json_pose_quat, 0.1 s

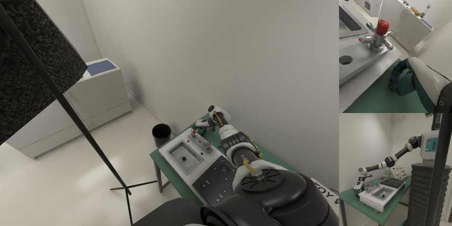R 449 -505 817, -6 10 -99, 89 46 0, 28, tips 15 25 125, 24 68 125, 6 68 125, -10 40 66, -21 39 60. Base. Head -30 44. Camera 62 -47 1568, 62 -36 -70, -50 -87 0
{"arm": {"position": [0.449, -0.505, 0.817], "rotation": [0.051, -0.518, -0.853, -0.030], "gripper": 0.028, "thumb": [0.015, 0.025, 0.125], "index": [0.024, 0.068, 0.125], "middle": [0.006, 0.068, 0.125], "ring": [-0.010, 0.040, 0.066], "little": [-0.021, 0.039, 0.060]}, "base": [0.000, 0.000, 0.000], "head": [-0.525, 0.767]}

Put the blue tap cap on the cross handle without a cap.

{"arm": {"gripper": 0.026, "thumb": [0.015, 0.028, 0.125], "index": [0.024, 0.066, 0.125], "middle": [0.006, 0.065, 0.125], "ring": [-0.010, 0.040, 0.067]}, "head": [-0.523, 0.767]}
